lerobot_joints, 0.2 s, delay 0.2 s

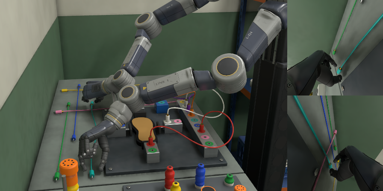R joints 21 57 -109 51 10 -81 67, 583 -313 25, -12 -74 -66, 96 -25 10, 11, tips 15 28 124, 15 65 125, 7 44 66, -10 42 59, -22 41 53. L joints 5 51 -66 34 -10 -44 38, 707 170 25, 23 54 -81, -96 26 -10, 19, tips 16 -22 125, 15 -67 126, 6 -44 72, -10 -41 64, -22 -40 58. Torso joints 681. Base. Camera 887 1005 593, -35 -86 -38, -92 38 0
{"right_j1.pos": 21.1, "right_j2.pos": 57.4, "right_j3.pos": -109.2, "right_j4.pos": 50.9, "right_j5.pos": 10.3, "right_j6.pos": -80.7, "right_j7.pos": 66.6, "right_grip.pos": 12, "right_thumb_x.pos": 15.1, "right_thumb_y.pos": 28.4, "right_thumb_z.pos": 123.7, "right_index_x.pos": 15.0, "right_index_y.pos": 65.2, "right_index_z.pos": 124.7, "right_middle_x.pos": 6.8, "right_middle_y.pos": 44.3, "right_middle_z.pos": 66.3, "right_ring_x.pos": -10.0, "right_ring_y.pos": 42.1, "right_ring_z.pos": 59.0, "right_little_x.pos": -21.8, "right_little_y.pos": 40.9, "right_little_z.pos": 53.4, "left_j1.pos": 5.0, "left_j2.pos": 50.7, "left_j3.pos": -66.5, "left_j4.pos": 34.0, "left_j5.pos": -10.3, "left_j6.pos": -44.5, "left_j7.pos": 37.7, "left_grip.pos": 20, "left_thumb_x.pos": 16.4, "left_thumb_y.pos": -21.7, "left_thumb_z.pos": 124.8, "left_index_x.pos": 15.1, "left_index_y.pos": -66.9, "left_index_z.pos": 125.7, "left_middle_x.pos": 6.0, "left_middle_y.pos": -44.1, "left_middle_z.pos": 72.4, "left_ring_x.pos": -9.7, "left_ring_y.pos": -40.9, "left_ring_z.pos": 64.0, "left_little_x.pos": -21.6, "left_little_y.pos": -39.5, "left_little_z.pos": 58.4, "t1.pos": 680.7, "forward.pos": 0.0, "left.pos": 0.0, "turn_left.pos": 0.0}

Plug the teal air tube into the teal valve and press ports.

{"right_j1.pos": 22.5, "right_j2.pos": 59.5, "right_j3.pos": -110.1, "right_j4.pos": 54.4, "right_j5.pos": 11.6, "right_j6.pos": -82.6, "right_j7.pos": 66.0, "right_grip.pos": 14, "right_thumb_x.pos": 15.0, "right_thumb_y.pos": 26.5, "right_thumb_z.pos": 124.4, "right_index_x.pos": 15.1, "right_index_y.pos": 65.9, "right_index_z.pos": 125.4, "right_middle_x.pos": 6.8, "right_middle_y.pos": 43.2, "right_middle_z.pos": 70.8, "right_ring_x.pos": -9.9, "right_ring_y.pos": 40.3, "right_ring_z.pos": 65.4, "right_little_x.pos": -21.3, "right_little_y.pos": 40.1, "right_little_z.pos": 56.8, "left_j1.pos": 6.7, "left_j2.pos": 50.9, "left_j3.pos": -66.1, "left_j4.pos": 37.7, "left_j5.pos": -9.3, "left_j6.pos": -46.8, "left_j7.pos": 35.2, "left_grip.pos": 14, "left_thumb_x.pos": 15.0, "left_thumb_y.pos": -26.6, "left_thumb_z.pos": 124.8, "left_index_x.pos": 14.8, "left_index_y.pos": -67.0, "left_index_z.pos": 125.1, "left_middle_x.pos": 6.2, "left_middle_y.pos": -43.9, "left_middle_z.pos": 74.4, "left_ring_x.pos": -9.7, "left_ring_y.pos": -39.9, "left_ring_z.pos": 65.5, "left_little_x.pos": -21.2, "left_little_y.pos": -39.5, "left_little_z.pos": 59.8, "t1.pos": 681.6, "forward.pos": -0.1, "left.pos": 0.1, "turn_left.pos": 0.0}
